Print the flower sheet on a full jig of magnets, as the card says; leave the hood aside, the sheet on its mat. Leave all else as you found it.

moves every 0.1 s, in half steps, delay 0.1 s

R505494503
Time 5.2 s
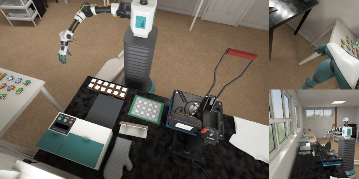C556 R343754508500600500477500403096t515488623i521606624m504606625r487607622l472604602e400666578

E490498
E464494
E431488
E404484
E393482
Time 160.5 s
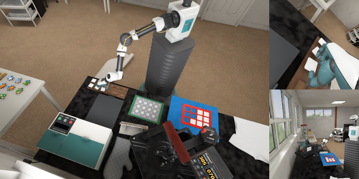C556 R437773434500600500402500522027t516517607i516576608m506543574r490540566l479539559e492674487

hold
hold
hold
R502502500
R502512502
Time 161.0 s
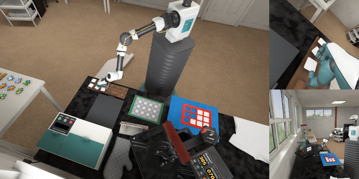C556 R437773434500600500402500522027t516517607i516576608m506543574r490540566l479539559e492672486

R504514501
R504510501
R504506501
R504502501
R504498499500500500500
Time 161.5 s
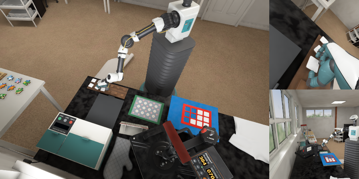C556 R437777434500600500402500522027t516517607i516576608m506543574r490540566l479539559e495680488

hold
hold
Rt500506500i500494500
hold
Ri501495500
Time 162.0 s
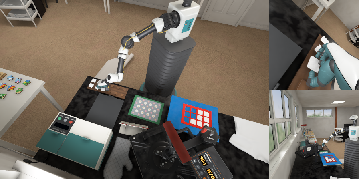C556 R437777434500600500402500522023t516520607i516573608m506543574r490540566l479539559e495681488

Rt500498499i500499499
Rt500500499i501497498m500500499r500500499l500500499
Rt500502499i501496498m500500497r500500497l500500497
Rl501500497
Rt500504499i500496499m500500497r500500497
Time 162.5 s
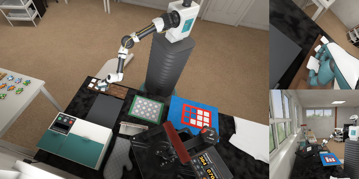C556 R437777434500600500402500522021t516521606i517571607m506543571r490540563l479539557e495681488

Rm500500497r500500497l501501498
Rm500500497l500500498
Rm500500497r500500497l500500498
Rm500500497l500500498
R502490502
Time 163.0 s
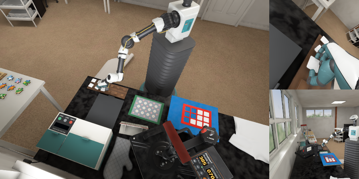C556 R437777434500600500402500522021t517521607i517571607m506543567r490540560l479540554e495681488

R502482502m500501498r500501498l500501499
R520472486504496501500
R548462459511490502500
R573458440514486501500r500501499l500501499
R584458434514484502500
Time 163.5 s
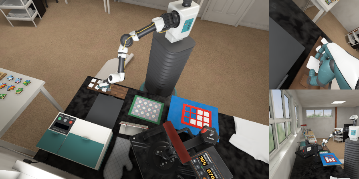C556 R445771427499600506401498516022t517521607i517571608m506544565r490541558l478541553e494675484

R588462436512482500500
R593466439512480500500
R593468443510480498500
R596470446508480499500
R597472450506480497500
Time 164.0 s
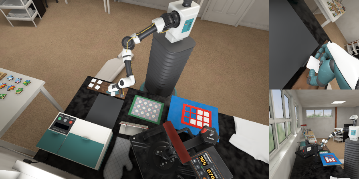C556 R468763412497599515400497499022t517521607i517571608m506544565r490542557l478541552e498680479

R601476454506480497500
R604476455503480495500
R602476458503480495500
R603476460501480496500
R605478461501480496500
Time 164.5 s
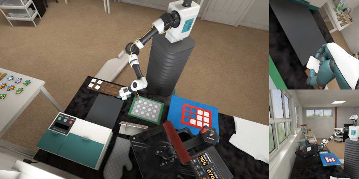C556 R491758401497598518402501482022t517521607i517571608m506544565r490542557l478541552e505691477

R605480463499478496500
R605480463499478494500
R604480465499480494500
R606478465499480494500
R606480467499478496500
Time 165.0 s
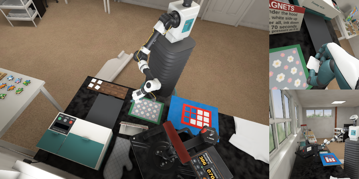C556 R521753390499598517407505463022t517521607i517571608m506544565r490542557l478541552e527708471

R604480469497478496500
R606482469497478494500
R604482469497478494500
R606482469497478496500
R607484471495478497500
